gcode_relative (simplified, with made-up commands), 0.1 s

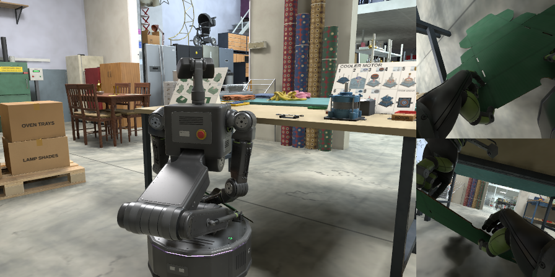R 367 42 254, 75 20 -64, 66 -35 66, 24, tips 16 30 123, 21 68 124, 5 70 124, -13 72 122, -27 74 109. L 392 198 321, -52 24 -82, -85 -12 51, 36, tips 16 -14 116, 16 -87 118, 6 -45 62, -10 -43 56, -22 -42 51. Base. Camera -1386 -593 968, 92 36 -18, 36 -93 -1

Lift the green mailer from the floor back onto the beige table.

T1 G91 G1 X0.9 Y0.3 Z-0.1 A-0.2 B-0.2 C-0.1 S32.1
T1 M100 (thumb) -1.1 -12.4 3.2
T1 M100 (index) 0.0 6.0 1.1
T1 M100 (middle) -0.5 3.5 0.6
T2 G91 G1 X0.0 Y0.0 Z0.0 A0.0 B0.0 C0.0 S21.5
